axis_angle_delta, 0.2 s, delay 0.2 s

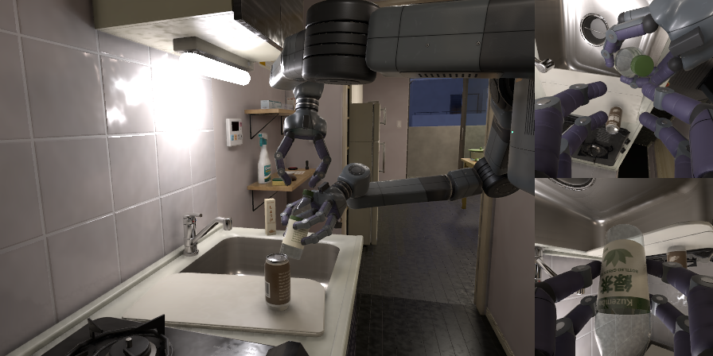R 578 -145 99, 52 75 -40, -82 57 0, 49, tips 22 -34 175, 22 35 175, -22 22 173, -22 -23 173. L 561 -146 232, 4 26 -96, -97 -23 -10, 44, tips 22 32 176, 22 -31 176, -22 -31 176, -22 31 176. Camera 352 718 376, 32 -93 -15, -95 -32 -3

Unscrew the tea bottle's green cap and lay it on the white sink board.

right position: 0.0 0.0 0.0; gripper: 3.5; thumb: 0.0 1.0 -0.2; index: 0.1 -1.4 -0.3; middle: 0.0 0.0 0.0; ring: 0.1 0.0 0.0
left position: -0.7 -2.3 0.0; rotation: 0.28 0.02 -0.96 24.6; gripper: 4.1; thumb: 0.0 -0.1 0.0; index: 0.0 0.1 0.0; middle: 0.0 0.1 0.0; ring: 0.0 0.0 0.0
